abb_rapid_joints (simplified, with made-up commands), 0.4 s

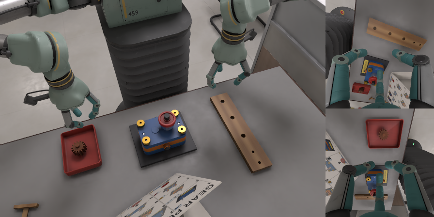R joints 111 57 -103 119 -112 106 56, 420 -281 208, 0 1 -100, -87 50 0, 28, tips 0 -22 147, 19 11 146, -19 11 147. L joints 102 39 -92 119 -115 110 93, 420 153 208, 0 0 -100, 66 75 0, 66, tips 0 41 146, 36 -21 146, -36 -20 146. Torso joints 332. Base. Camera 864 -162 763, -57 15 -80, 31 95 -5
T_ROB_R: MoveAbsJ [110.8,57.3,-103.5,118.7,-112.1,106.4,56.3], v10, fine, tool0;
T_ROB_R: g_MoveTo 28.4;
T_ROB_R: Set_thumb [0.0,-21.9,146.7];
T_ROB_R: Set_index [19.4,11.0,146.4];
T_ROB_R: Set_middle [-19.5,11.0,146.8];
T_ROB_L: MoveAbsJ [101.7,38.9,-91.6,118.9,-115.3,110.3,92.8], v10, fine, tool0;
T_ROB_L: g_MoveTo 66.2;
T_ROB_L: Set_thumb [0.0,40.7,146.0];
T_ROB_L: Set_index [35.7,-20.6,146.4];
T_ROB_L: Set_middle [-36.2,-20.2,146.2];
Set_torso [332.5];
Set_base [0.0,0.0,0.0];

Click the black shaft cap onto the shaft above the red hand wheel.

T_ROB_R: MoveAbsJ [111.1,58.0,-103.8,118.8,-112.4,106.8,55.5], v20, fine, tool0;
T_ROB_R: Set_thumb [0.0,-21.4,146.3];
T_ROB_R: Set_index [19.1,10.7,146.7];
T_ROB_R: Set_middle [-19.4,10.9,146.8];
T_ROB_L: g_MoveTo 66.1;
T_ROB_L: Set_thumb [0.0,40.9,146.0];
T_ROB_L: Set_index [35.6,-20.1,146.3];
T_ROB_L: Set_middle [-35.9,-20.2,146.2];
Set_base [-0.1,0.0,0.0];
